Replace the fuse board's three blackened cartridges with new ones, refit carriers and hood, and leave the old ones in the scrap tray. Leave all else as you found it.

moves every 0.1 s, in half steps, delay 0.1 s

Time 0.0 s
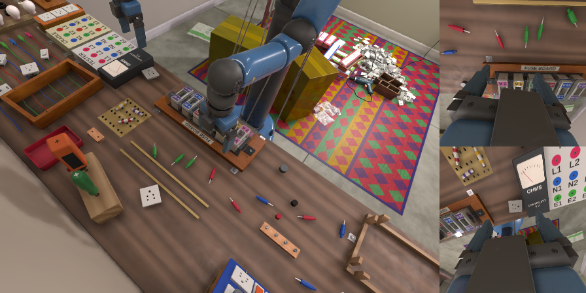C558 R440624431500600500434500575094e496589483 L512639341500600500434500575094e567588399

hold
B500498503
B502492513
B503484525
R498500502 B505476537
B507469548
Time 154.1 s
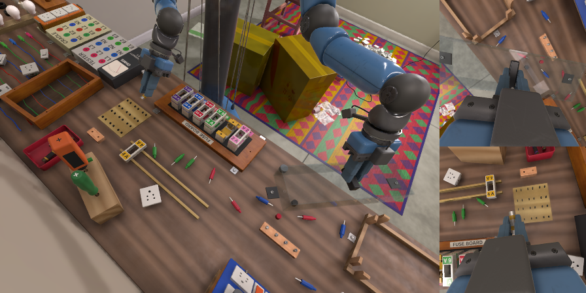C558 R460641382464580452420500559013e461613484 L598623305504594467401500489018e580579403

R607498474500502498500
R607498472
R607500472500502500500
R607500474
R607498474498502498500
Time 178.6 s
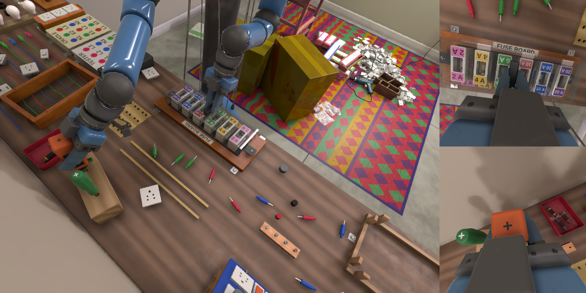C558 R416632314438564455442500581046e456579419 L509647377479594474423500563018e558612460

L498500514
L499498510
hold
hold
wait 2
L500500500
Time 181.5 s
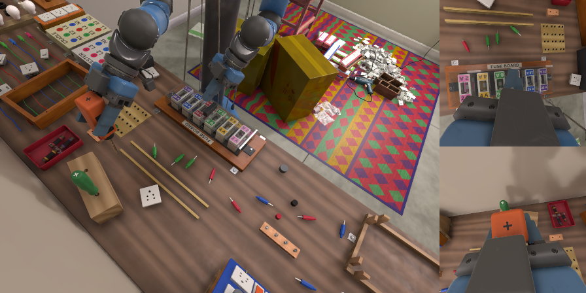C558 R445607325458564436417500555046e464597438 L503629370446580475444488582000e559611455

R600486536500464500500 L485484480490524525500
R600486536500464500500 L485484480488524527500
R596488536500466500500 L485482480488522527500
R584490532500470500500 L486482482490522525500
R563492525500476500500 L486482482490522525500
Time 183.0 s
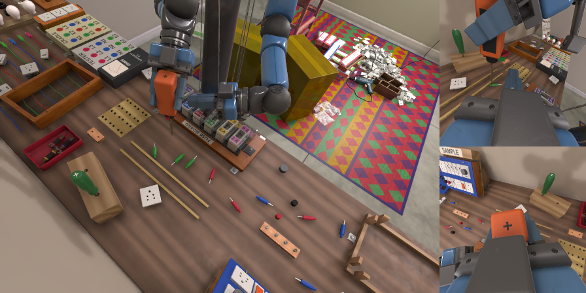C558 R479603337487565425401500516046e469603450 L491616355403520513513499599000e559600426

hold
hold
hold
hold
hold
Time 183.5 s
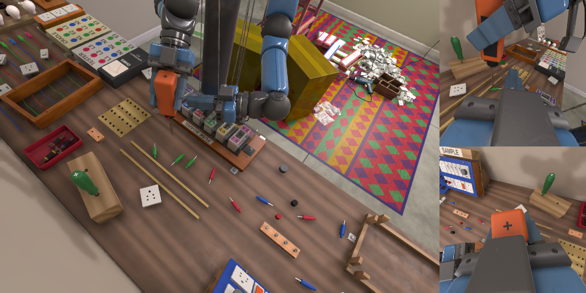C558 R479603337487564425401500516046e469603450 L491615355403517515515500599000e559600425

L500502502
hold
hold
hold
L481500503500502500500
L463504505
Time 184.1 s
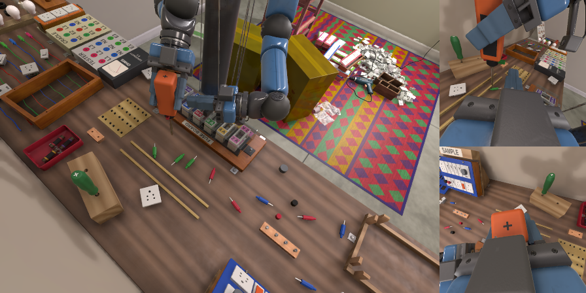C558 R479603337487564425401500516046e469603450 L491615355403517515515500599000e558600425

L455506504
L455506502
L466504495500502498500
L481500489
L492498485
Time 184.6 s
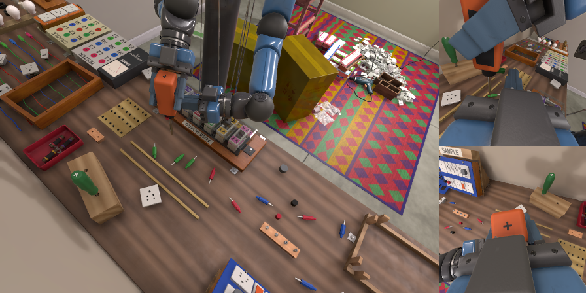C558 R479603337487564425401500516046e469603450 L480617355403518517517499599000e554597422

L496498485
L499498490
R501498504500498498500 L502498498
L514496512
R500498502500500500500 L531494523
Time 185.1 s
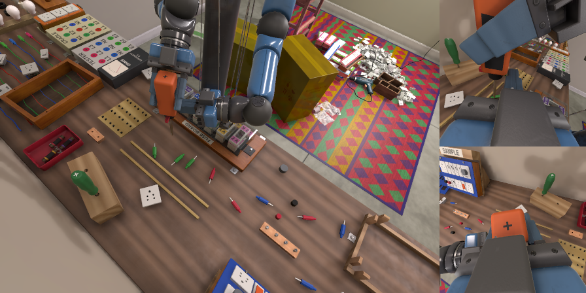C558 R479603337489564424401501515046e469603450 L480617352403518517517499599000e554597421

L554490518
R502496502 L568486503
L557490498
L537494497
L518496499
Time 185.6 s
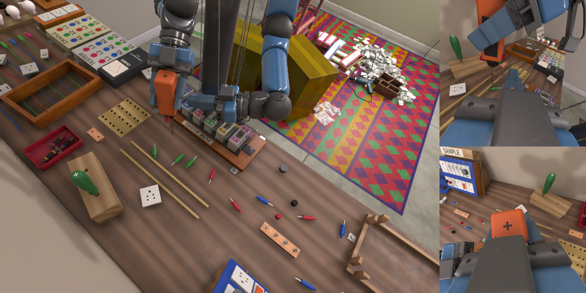C558 R479603337488564424401500516046e469603450 L494615354403518516517499599000e560599424

hold
hold
hold
L522494499
L547492494
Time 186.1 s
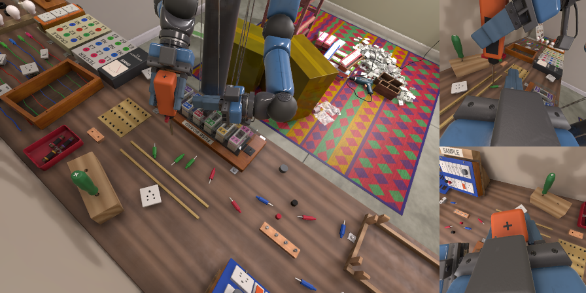C558 R479603337488564424401500516046e469603450 L495614354403518517517499599000e561599424

L568490491
L582492489500498500500
L580496489501492492500
L572502492506484485540
L565508495509478479500
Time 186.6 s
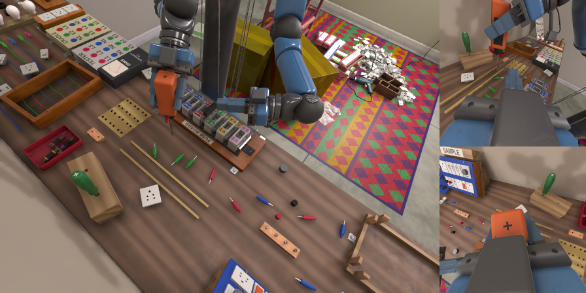C558 R479603337488564424401500516046e469603450 L515613351403522512512498599000e568600424

L565512495509476477500
L565514495507476477500
R504498501 L567516495509476477500
R526498504 L570516494510476475500
R552498505 L570516494510476475500
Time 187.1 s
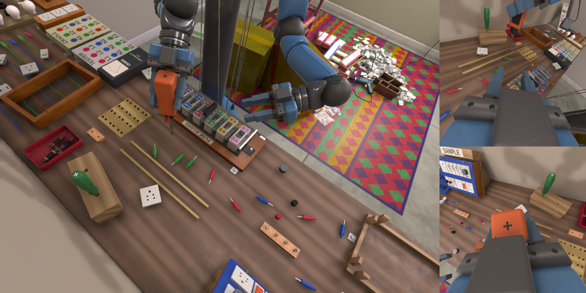C558 R480603337488564424401500516046e470603450 L533616349409542493488489599040e573603431

R580498507 L569514496509476477500
R600498510 L569514496509476477500
R609498511 L569516496509476477500
R610498509 L571516496509476477500
R610498509502498500500 L571514496508476475500
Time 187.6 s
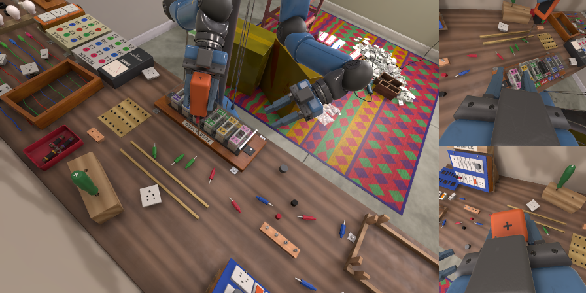C558 R505603339488564424401500516046e481599448 L553621347425562479463486592040e576604435

R608500509 L569514498508476475500
R608498509 L569514498510476475500
R608500509500500498500 L571514498510476475500
R606510511 L573514498509476477500
R594526509 L573512498509474477500
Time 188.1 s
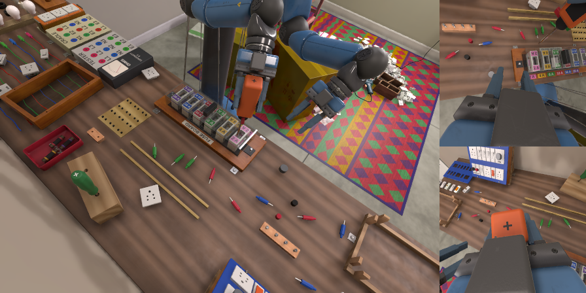C558 R534604340488565425401500516046e496591444 L572625346447579470440491579040e578604435

R558554506 L571512498510474475500
R522574505 L567512499509476477500
R500566502 L555510500507482481500
R496542501 L536506499504488484500
R496520501 L518502501
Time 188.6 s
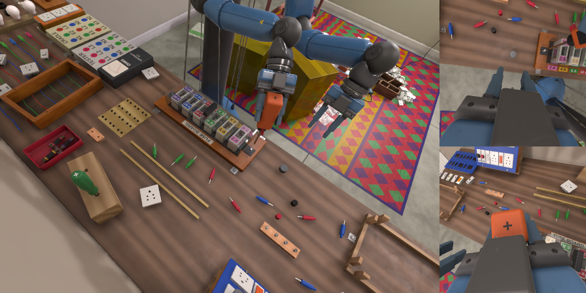C558 R545619341488565425401500516046e499590445 L590628345471590467424499565040e580604434

L506500503500498498500
hold
hold
hold
hold
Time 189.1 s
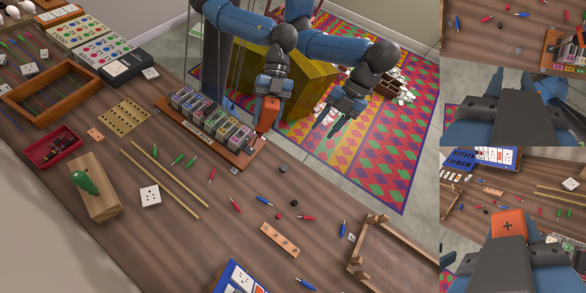C558 R545621341488565425401500515046e499590445 L592629345473591467422500563040e580604434

hold
hold
L498498500
hold
L500498500
hold
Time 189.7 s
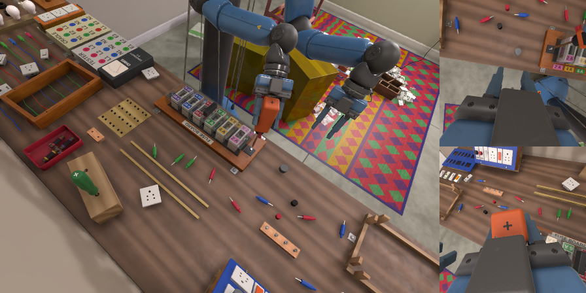C558 R545621341488565425401500515046e499590445 L591629345473591467423500563040e580604434

hold
R500504502
R502512502
R502514502
R500512500
R500512500
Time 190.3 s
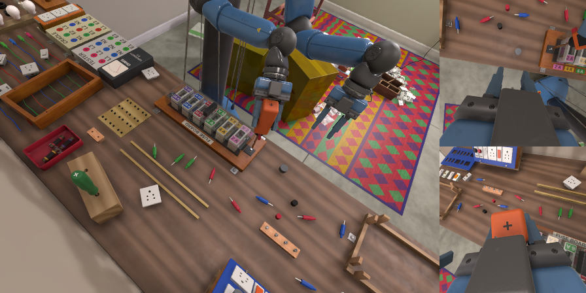C558 R545624341488565425401500515046e499590445 L591629345473591467423500563040e580604434

R498512500
R498516500500502500500
R498522498
hold
hold
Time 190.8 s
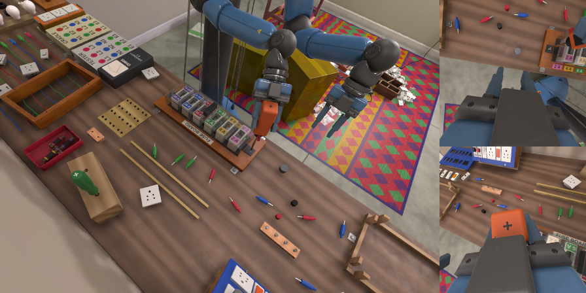C558 R545625341487565425401500516046e499589444 L591628346473591467423500563040e580604434

R498522498
R498522498
hold
hold
hold
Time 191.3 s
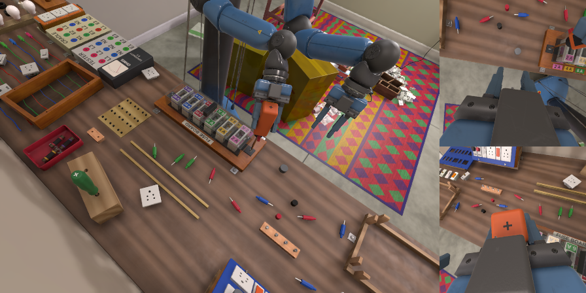C558 R545625341487565425401500516046e500589444 L591628346473591467423500563040e580604434

hold
hold
hold
hold
hold
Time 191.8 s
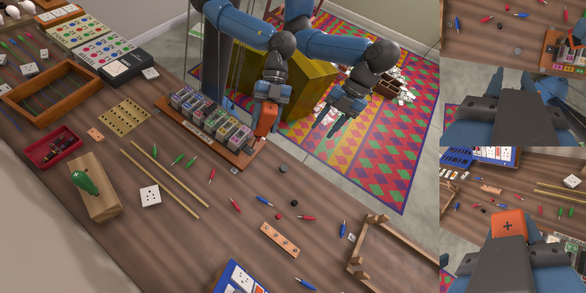C558 R545626341487565425401500516046e499589444 L591628346473591467423500563040e580604434

hold
hold
hold
hold
hold
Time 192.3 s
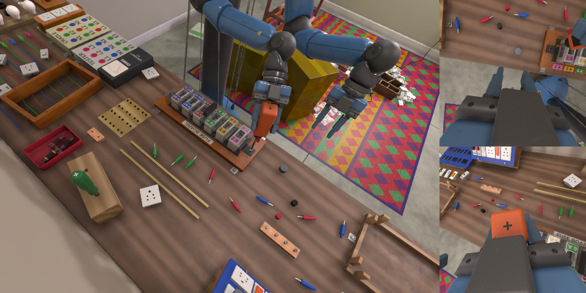C558 R545626341487565425401500516046e499590444 L591628346473591467423500563040e580604434

R498512498
R498514498
hold
R498516500
hold
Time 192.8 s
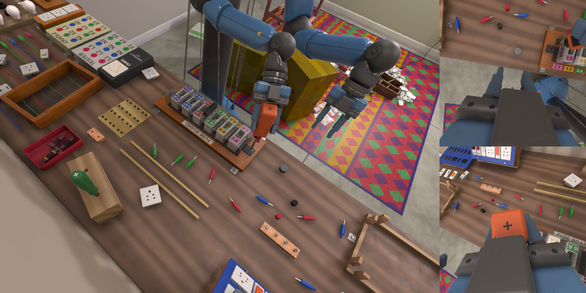C558 R545627341488565425401500516046e499589444 L591628346473591467423500563040e580604434

R500518498
R498520498
hold
R498522498
hold
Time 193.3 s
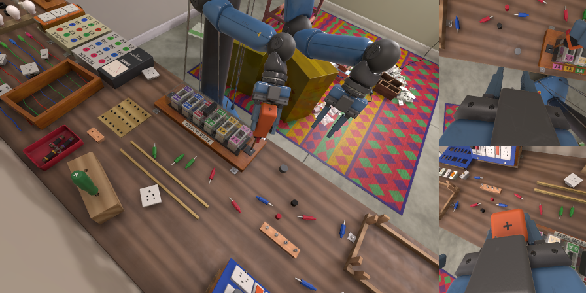C558 R545627341487565425401499516046e500589444 L591628346473591467423500563040e580604434

hold
R498520500
hold
hold
hold
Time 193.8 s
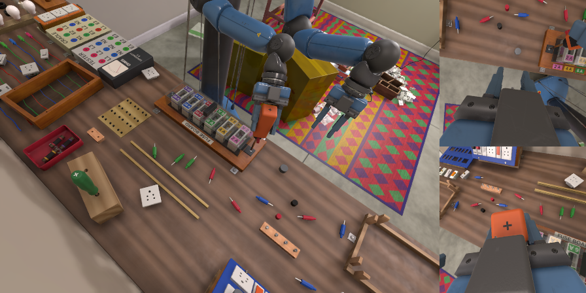C558 R545627341488565425401499515046e499590444 L591628346473591467423500563040e580604434

hold
hold
hold
R498508502
R497498504500502498500
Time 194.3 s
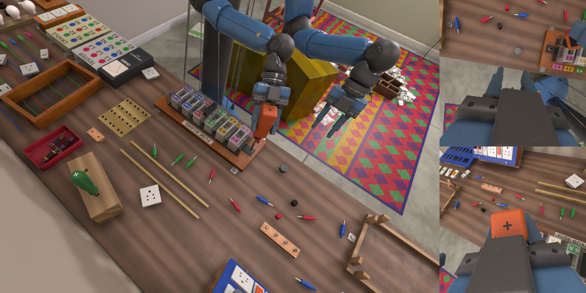C558 R545627341489565425401500514046e499590445 L591628346473591467423500563040e580604434

R499496504500498498500
R499492504500494500500
R501480504500494500500
R499464504
R500442502
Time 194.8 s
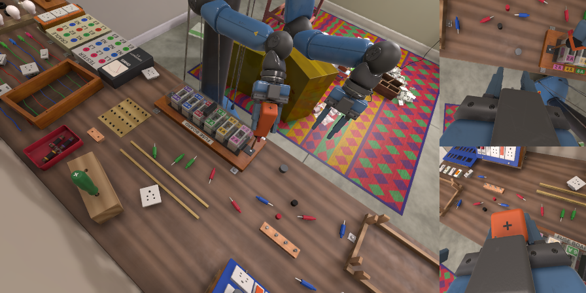C558 R546624341492565424401500511046e498591446 L591628345473591467423500563040e580604434

R498422502
R487408508500502500500
R471414522500506500500
R446446543500512500500
R423478562500518500500
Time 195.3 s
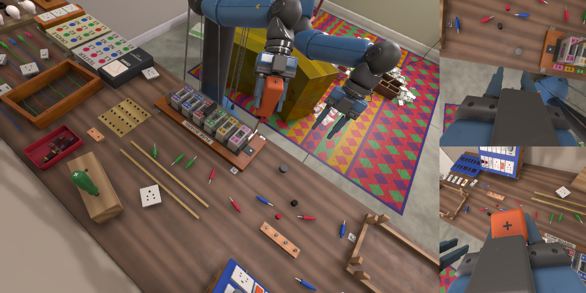C558 R539604346489565425401500515046e496593447 L592629345473591467423500563040e580604434

R412496568500520500500
R410498568500520500500
R410500568500520502500
R412502568500520502500
R412502568500520500500
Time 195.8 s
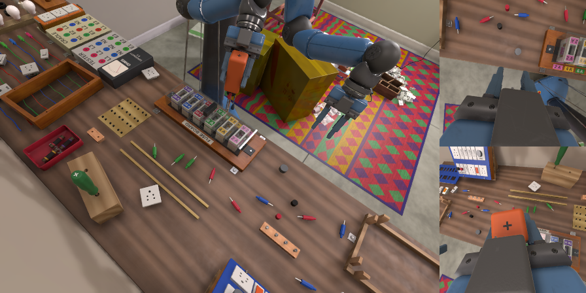C558 R516603365476565428405500532046e484604460 L591629345473591467423500563040e580604434

R411500570500520500500
R411500570500520502500
R411500570500520502500
R411500570500520500500
R412500568502520500500
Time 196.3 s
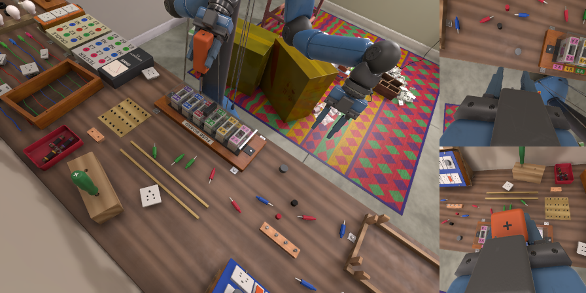C558 R492603384464565433412501548046e472611474 L591629345473591467423500563040e580604434

R412500568502520502500
R413502571500518502500
R416516567500518500500
R425532558500518500500
R454556538
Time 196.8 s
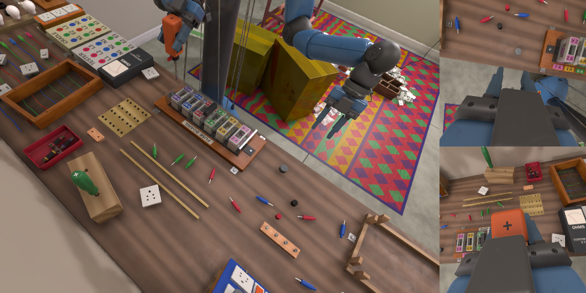C558 R470607401453566440421500562046e458613490 L591629345473591467423500563040e580604434

R484572516
R497564504
R502542500
R502520500
hold
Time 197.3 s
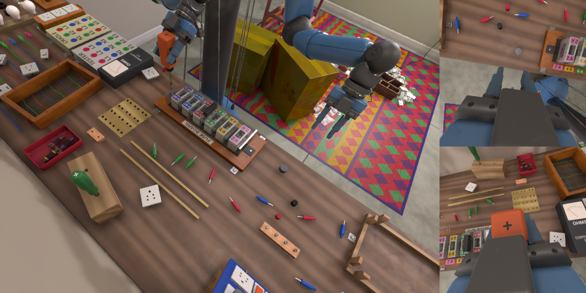C558 R468621403452565441422500563046e453612498 L591629345473591467423500563040e580604434

hold
hold
hold
hold
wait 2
R500504502
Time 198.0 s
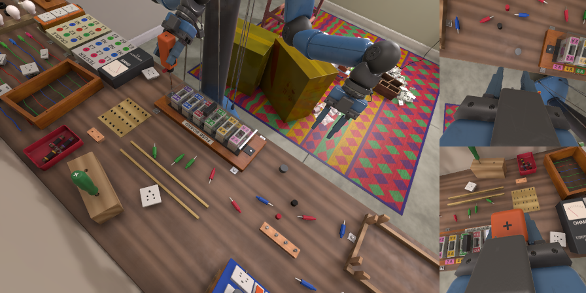C558 R468621403452565441422500563046e453612498 L591629345473591467423500563040e580604434

R500512502
R500514500498502500500
R500514500
R500512500500500500500
R500512500
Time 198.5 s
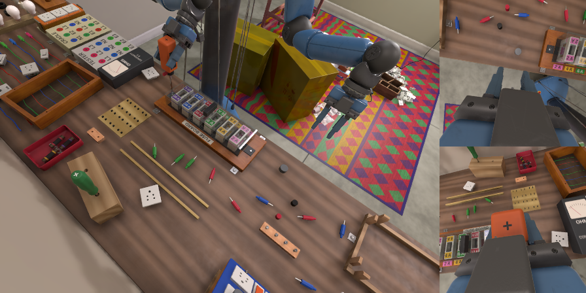C558 R467625403452565441423501563046e452612500 L591629345473591467423500563040e580604434

R498516500
R498522498
hold
hold
R497522495
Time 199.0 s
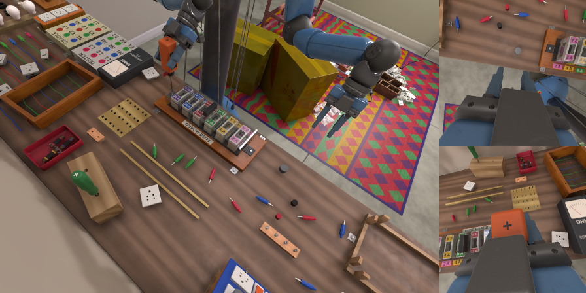C558 R468625403452564440423500563046e452612500 L592628346473591467423500563040e580604434

hold
hold
hold
R496520497
hold
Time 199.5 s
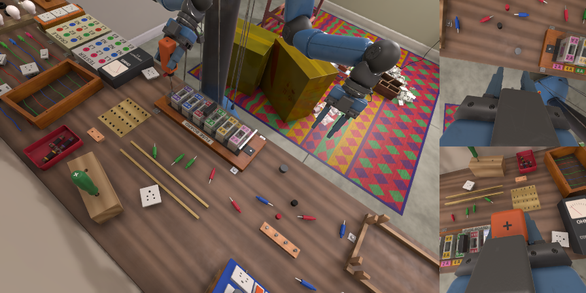C558 R468625403452565441423500563046e452612500 L592628346473591467423500563040e580604434

hold
hold
hold
hold
hold
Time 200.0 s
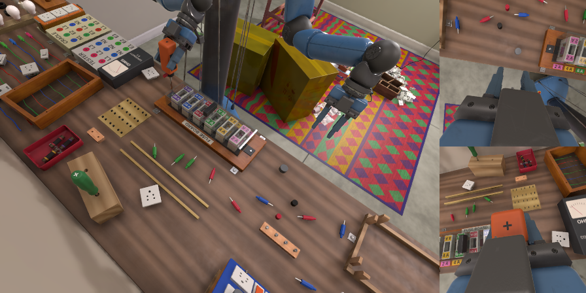C558 R468626403452565441423500563046e452612500 L592628346473591467423500563040e580604434

hold
hold
hold
R498512498
R498514498
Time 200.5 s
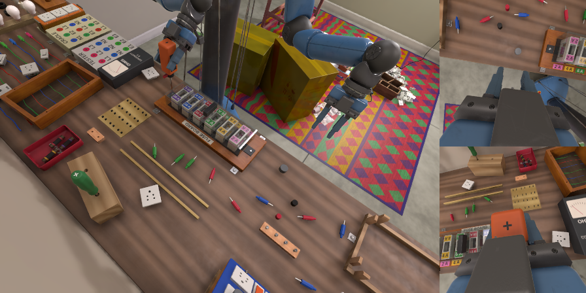C558 R467627403452565441423500563046e452612500 L592628346473591467423500563040e580604434

R498514498
R498516498
R498518498
R498518498
R496520497
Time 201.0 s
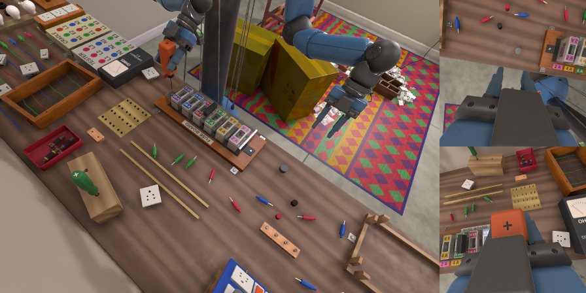C558 R468627403452565441423500563046e451612500 L592628346473591467423500563040e580604434

R496522497
hold
hold
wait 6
R498508500
R500500502
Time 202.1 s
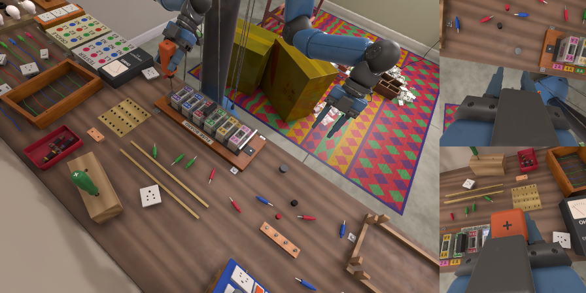C558 R468627403452564440422500562046e451612501 L592628346473591467423500563040e580604434

R500496502502498498500
R502492500500494498500
R502482502
R502466502500498500500
R502444502
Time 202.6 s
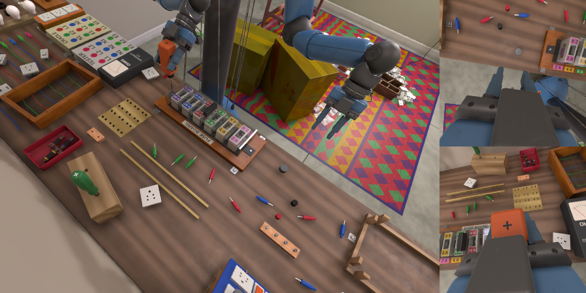C558 R468625403455565439420501560046e451612501 L591628345473591467423500563040e580604434

R500424498
R496412487
R485416474500504500500
R471446447500508500500
R458478422500508502500
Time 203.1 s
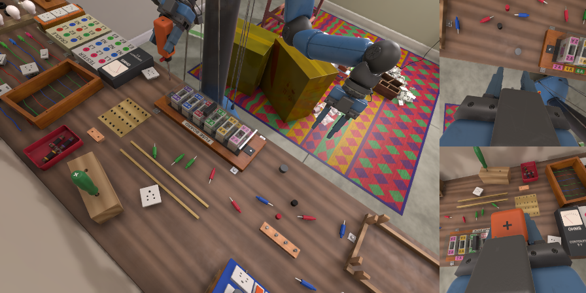C558 R465605399454565440421501561046e460613488 L591628345473591467423500563040e580604434

R452494410500510502500
R452500409500510500500
R452500409498508500500
R452500410498508500500
R454500413500510500500
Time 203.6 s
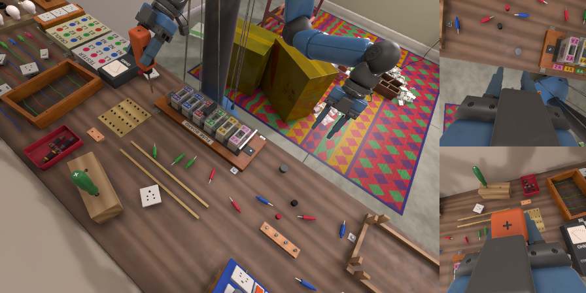C558 R452604374449565444427500568046e464610469 L591629345473591467423500563040e580604434

R454500411500510500500
R454500409498508500500
R452502409498508500500
R452502410500510500500
R454500411500510500500
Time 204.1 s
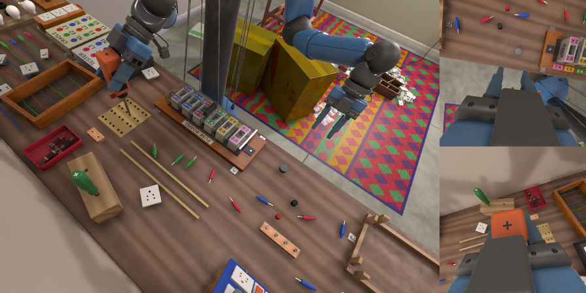C558 R438604350444565449433500574046e463602447 L591629345473591467422500563040e580604434

R456500411498508500500
R454500411498508500500
R454502411500508500500
R454506413500508500500
R456520427498506500500
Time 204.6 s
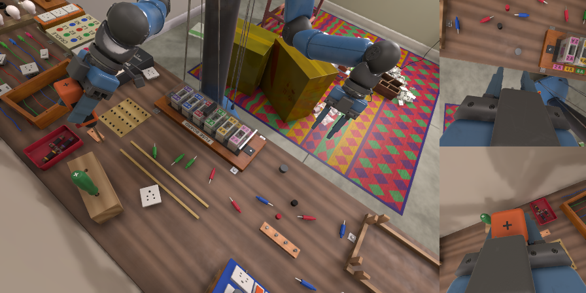C558 R425605325439565455440500580046e459587426 L591629345473591467422500563040e580604434

R459534444498504500500
R470534466
R482526483
R493514495
hold
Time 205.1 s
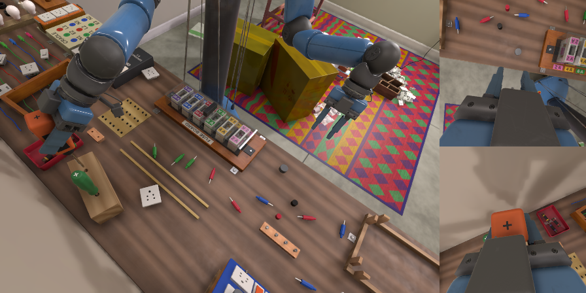C558 R416613314438565456443500582046e456579419 L591629345473591467423500563040e580604434

hold
hold
hold
hold
R504510503
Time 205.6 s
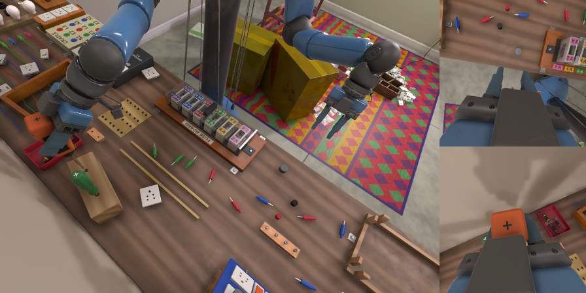C558 R416613313438565456442500582046e456580419 L591629345473591467423500563040e580604434

R503520505
R503522505
R502518502
R502520500
R500522502
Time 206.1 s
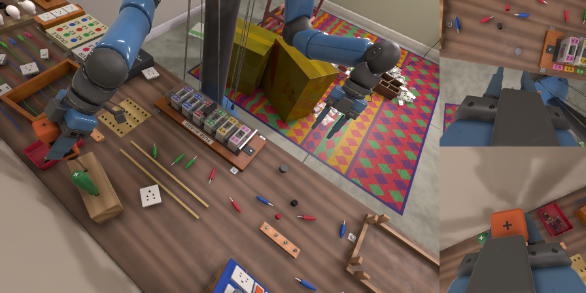C558 R416619314438564456442500582046e456580420 L591629345473591467423500563040e580604434

R502526502
R502528502
R502534500
R502542502
R502536502
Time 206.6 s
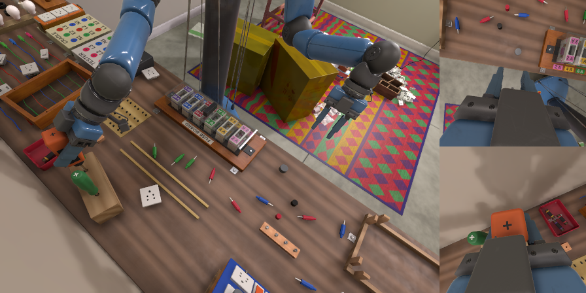C558 R416629314437564456442500582046e456579419 L591629345473591467423500563040e580604434

R502526502500498500522
R502510500
R502502502500500498500
hold
hold
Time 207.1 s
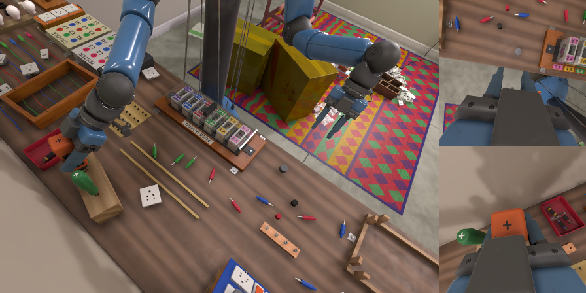C558 R417632314438564455442501581066e456579419 L591629345473591467423500563040e580604434

hold
hold
hold
hold
R514496512
R535496525
